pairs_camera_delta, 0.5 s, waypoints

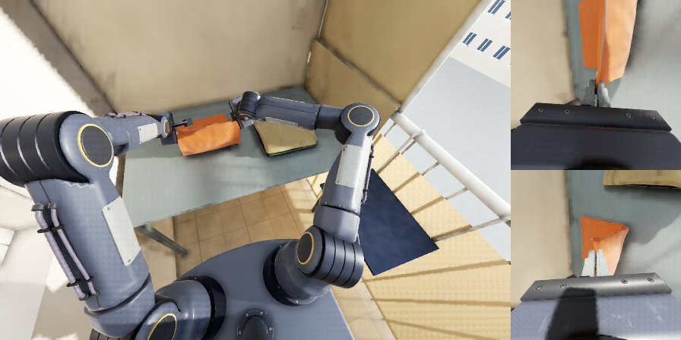R -86 -228 801, -32 -10 94, 41 88 23, 3. L -332 -161 757, -14 -15 98, 15 97 17, 4. Base. Camera 1541, 0 -56 -83

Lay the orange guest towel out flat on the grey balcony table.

R: position x=+44 y=+192 z=+37 rotation rx=+1.1 ry=-1.5 rz=-5.2 grip=-3 | L: position x=+43 y=+189 z=+38 rotation rx=+0.0 ry=-0.1 rz=+0.1 grip=+2 | base forward=+0 left=+0 turn_left=+0.0
